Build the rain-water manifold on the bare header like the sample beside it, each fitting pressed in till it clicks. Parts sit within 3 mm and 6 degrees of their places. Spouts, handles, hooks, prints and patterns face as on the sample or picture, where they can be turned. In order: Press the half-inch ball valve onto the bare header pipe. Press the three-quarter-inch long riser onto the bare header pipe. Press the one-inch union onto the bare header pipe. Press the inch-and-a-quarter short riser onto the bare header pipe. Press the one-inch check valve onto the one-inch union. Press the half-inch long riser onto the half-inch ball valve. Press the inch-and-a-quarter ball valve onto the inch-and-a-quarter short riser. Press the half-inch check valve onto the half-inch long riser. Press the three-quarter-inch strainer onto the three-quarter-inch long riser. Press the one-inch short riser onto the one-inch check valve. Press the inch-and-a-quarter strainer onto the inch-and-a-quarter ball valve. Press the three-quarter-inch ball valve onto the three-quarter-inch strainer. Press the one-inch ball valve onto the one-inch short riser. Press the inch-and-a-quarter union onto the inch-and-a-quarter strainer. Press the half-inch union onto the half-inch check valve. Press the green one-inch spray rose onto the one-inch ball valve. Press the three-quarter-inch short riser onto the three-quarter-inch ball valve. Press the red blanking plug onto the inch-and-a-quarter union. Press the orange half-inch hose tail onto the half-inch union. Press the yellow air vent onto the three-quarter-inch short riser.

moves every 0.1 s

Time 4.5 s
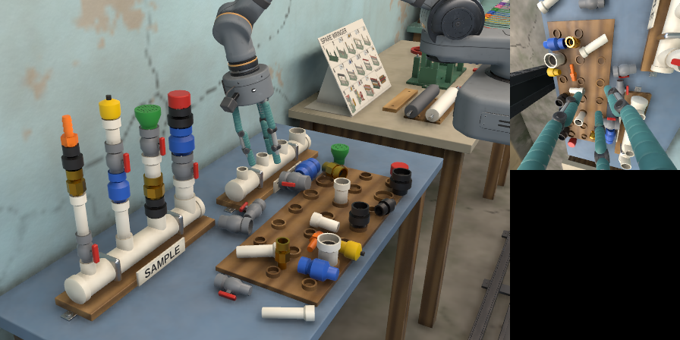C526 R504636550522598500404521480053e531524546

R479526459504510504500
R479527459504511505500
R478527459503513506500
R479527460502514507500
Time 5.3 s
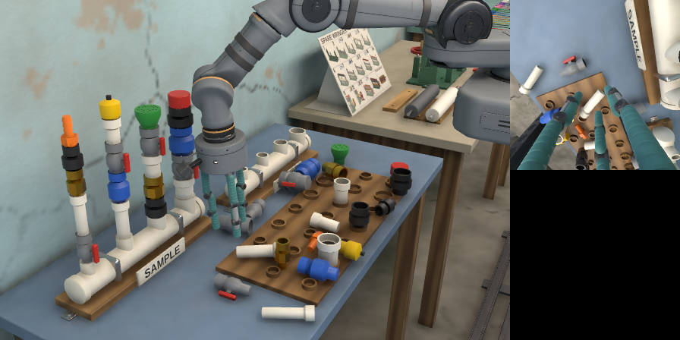C526 R485659516508600502403507523053e524548520

R484521471500517507500
R487520476499515506500
R489519482499513505500
R492516490499508504500
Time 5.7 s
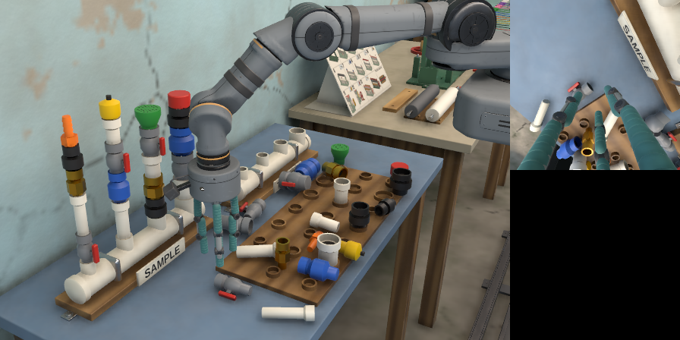C526 R479668505501600501410500545053e524559513

R496511495499504502500
R499505499
hold
R500500500
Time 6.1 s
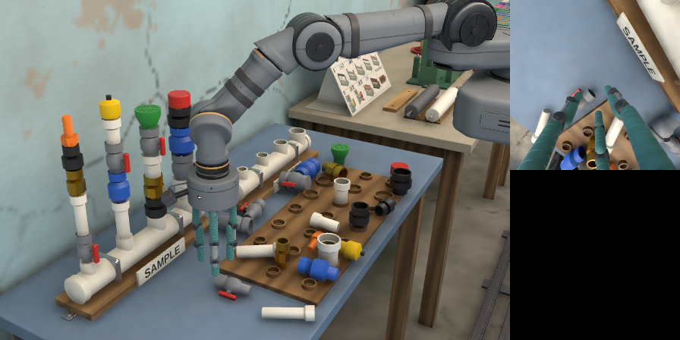C526 R478671504499600500412499548053e525562512

hold
hold
R499503500
R499506499500499501500
R498511498
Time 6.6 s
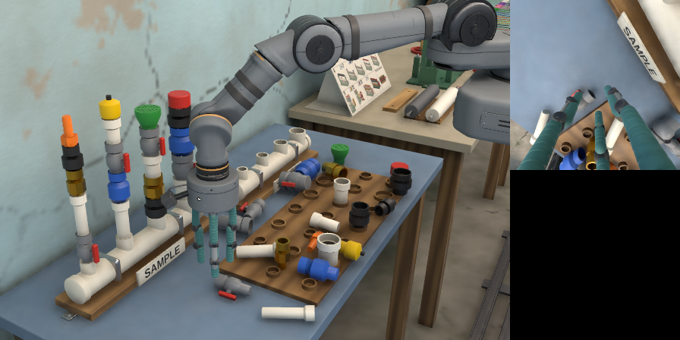C526 R478673504499600500412499547053e525563512

R497515497
R498517499500500501500
R499516499
R500511500
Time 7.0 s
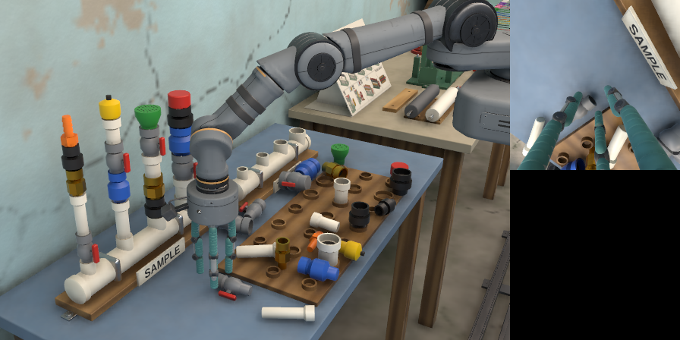C526 R477679503498600500412498547053e526571512

R500506500500500500477
R499502500
hold
R499501500
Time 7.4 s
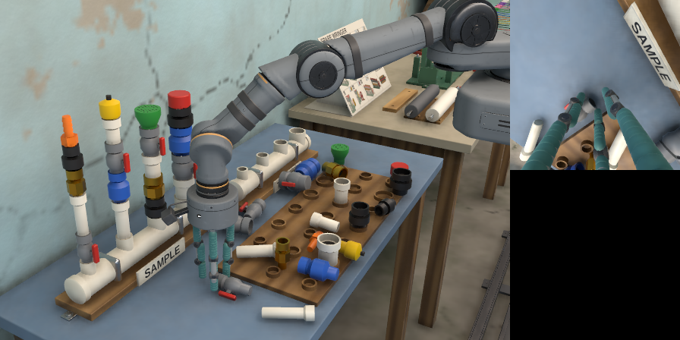C526 R477681503498600500412498547037e527574512

hold
hold
hold
hold
R500500500500500500505
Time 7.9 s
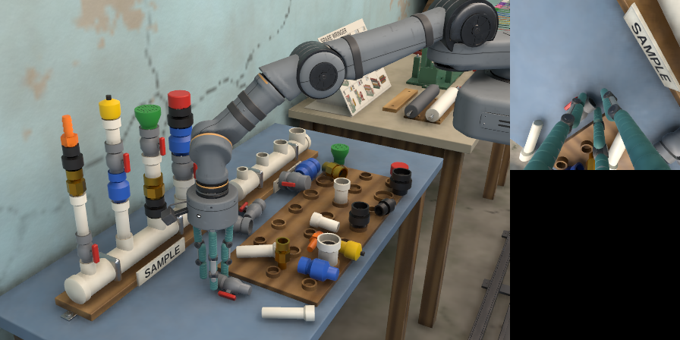C526 R477681503498600500412498547035e527575512

R500496500
R501490500
R501480500
R501472500
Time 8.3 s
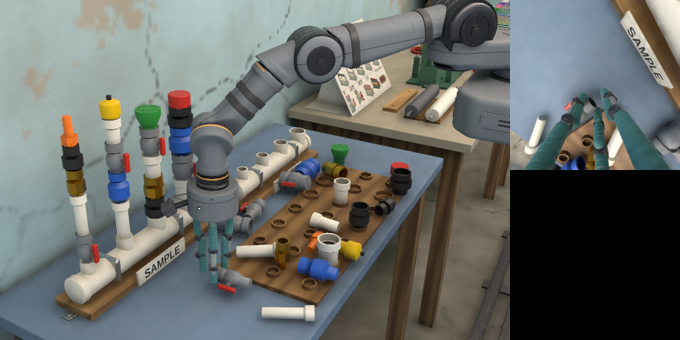C526 R477675503497600500412497547035e525567512

R501472500
R501479500
R500488500
hold
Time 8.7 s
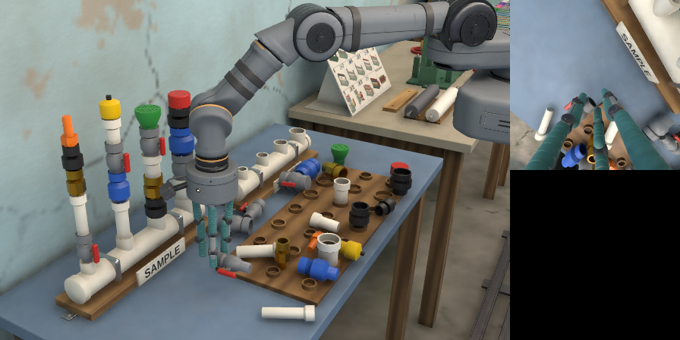C526 R477667503498600500412498547035e525558512

hold
hold
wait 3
Re500498493
Re502500491
